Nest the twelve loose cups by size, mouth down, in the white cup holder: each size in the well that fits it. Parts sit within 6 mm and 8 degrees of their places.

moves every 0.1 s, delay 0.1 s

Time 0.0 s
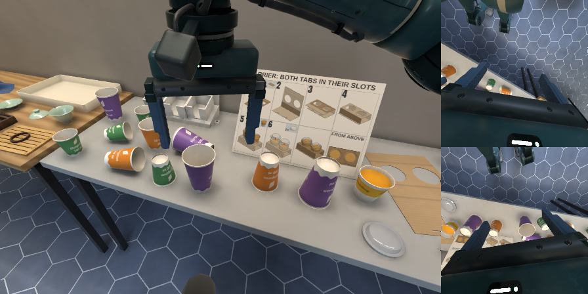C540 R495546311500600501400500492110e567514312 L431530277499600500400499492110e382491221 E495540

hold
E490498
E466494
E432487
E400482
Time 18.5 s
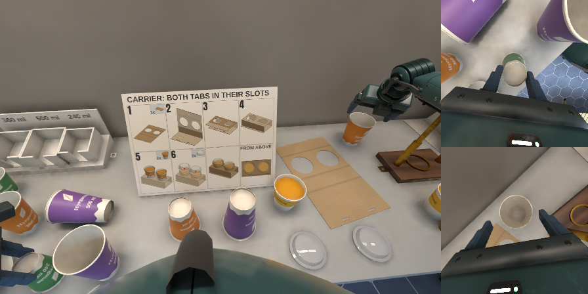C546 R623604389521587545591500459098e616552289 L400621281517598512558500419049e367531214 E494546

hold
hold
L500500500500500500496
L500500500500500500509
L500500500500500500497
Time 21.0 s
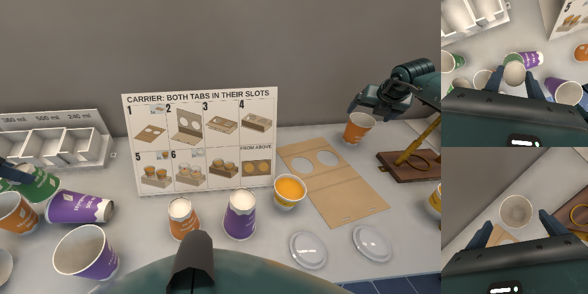C546 R623604389521587545591500459098e616552289 L393589320511595530590503457046e365538230 E494546

L491490552504485499500
L491492552504485499500
L491496552504484499500
L490500553504484499500
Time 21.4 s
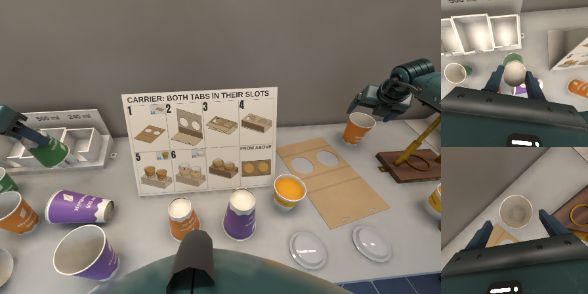C546 R623604389521587545591500459098e616552289 L389585345505593538598502482046e368544253 E494546

L490507551504484499500
L491514545504484499500
L494518532503487500500
L496519519503491500500
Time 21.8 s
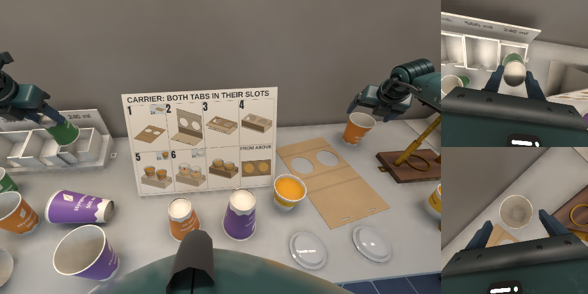C546 R623604389521587545591500459098e616552289 L386590364498591542600500504046e375548267 E494546

L497514509502495500500
L498508503
L500503501500499500500
hold
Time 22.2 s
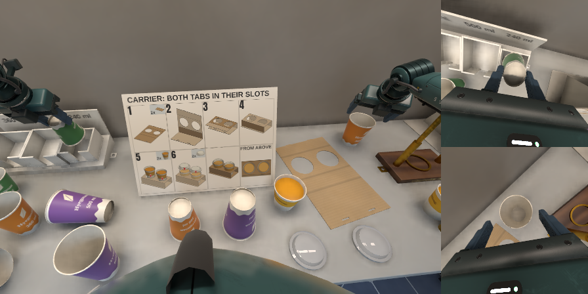C546 R623604389521587545591500459098e616552289 L385594366496590544600500509046e376549269 E494546

L500500500
hold
R501502501500500500497 L500501500
R504510505500500501496 L500509499501501500500
R506518509 L500519499
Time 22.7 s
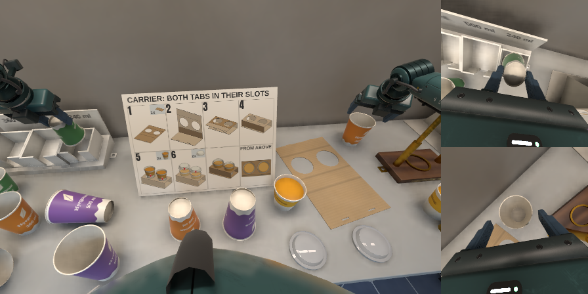C546 R623605390521587545591500459094e616552289 L385594367496590544600500509046e376549269 E494546

R506520510500500500497 L499527502501500500500
R505518510 L500528506e504507505
R504516509501501500497 L500525507e505506507
R503513507 L499519507
